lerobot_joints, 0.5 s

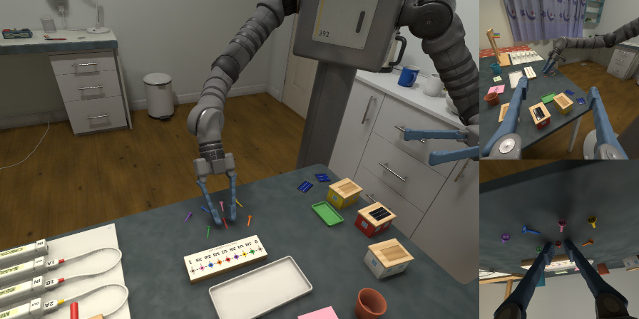R joints 50 13 -47 57 -138 66 -49, 724 -39 19, 37 49 -79, -80 60 0, 21. L joints -15 40 28 111 -90 90 -102, 422 326 222, 43 -88 -20, -90 -41 -14, 124. Camera 1161 230 578, -71 -39 -59, -51 86 6
{"right_j1.pos": 49.9, "right_j2.pos": 13.1, "right_j3.pos": -47.4, "right_j4.pos": 56.8, "right_j5.pos": -138.1, "right_j6.pos": 65.7, "right_j7.pos": -48.6, "right_grip.pos": 17, "left_j1.pos": -14.6, "left_j2.pos": 39.9, "left_j3.pos": 27.6, "left_j4.pos": 110.8, "left_j5.pos": -89.9, "left_j6.pos": 90.5, "left_j7.pos": -101.9, "left_grip.pos": 100}

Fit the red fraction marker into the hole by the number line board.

{"right_j1.pos": 50.9, "right_j2.pos": 14.3, "right_j3.pos": -48.0, "right_j4.pos": 59.7, "right_j5.pos": -138.7, "right_j6.pos": 67.9, "right_j7.pos": -46.8, "right_grip.pos": 7, "left_j1.pos": -14.6, "left_j2.pos": 39.9, "left_j3.pos": 27.6, "left_j4.pos": 110.8, "left_j5.pos": -89.9, "left_j6.pos": 90.5, "left_j7.pos": -102.0, "left_grip.pos": 100}
